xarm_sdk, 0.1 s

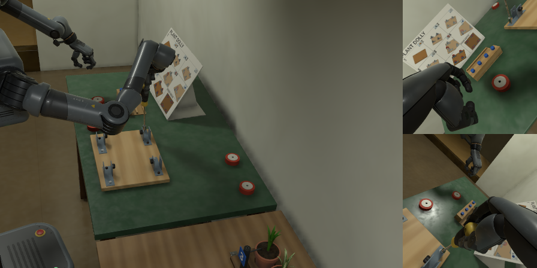R 597 -44 1040, -5 0 -100, 1 100 0, 24, tips 20 27 126, 25 67 126, 6 68 121, -14 43 56. L 495 373 946, 1 1 -100, -86 50 0, 8, tips 17 -29 107, 25 -64 109, 6 -44 75, -13 -40 67. Base. Camera -148 -1535 2022, 47 67 -58, 85 -52 9
right.set_servo_cartesian([597.4, -44.3, 1039.9, -179.9, -2.8, 179.3])
right.set_gripper_position(209)
right.move_thumb(20.4, 26.9, 125.7)
right.move_index(25.3, 66.5, 125.9)
right.move_middle(5.6, 67.5, 121.4)
right.move_ring(-13.6, 43.3, 56.1)
left.set_servo_cartesian([495.1, 372.5, 945.9, -179.9, 0.7, -120.2])
left.set_gripper_position(72)
left.move_thumb(16.8, -29.0, 107.4)
left.move_index(25.5, -63.5, 109.3)
left.move_middle(5.6, -43.7, 74.9)
left.move_ring(-13.1, -40.2, 66.8)
base.move(0.0, 0.0, 0.0)

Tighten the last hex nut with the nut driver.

right.set_servo_cartesian([599.2, -44.5, 1040.5, -180.4, -2.8, 206.2])
right.set_gripper_position(77)
right.move_thumb(24.1, 68.9, 107.7)
right.move_index(23.4, 43.1, 117.5)
right.move_middle(5.6, 48.9, 112.5)
right.move_ring(-13.5, 43.3, 56.0)
left.set_servo_cartesian([495.2, 373.1, 945.4, -179.8, 0.6, -120.2])
left.set_gripper_position(73)
left.move_thumb(16.8, -29.1, 107.4)
left.move_index(25.7, -63.5, 109.3)
left.move_middle(5.6, -44.0, 74.8)
left.move_ring(-13.1, -40.2, 66.9)
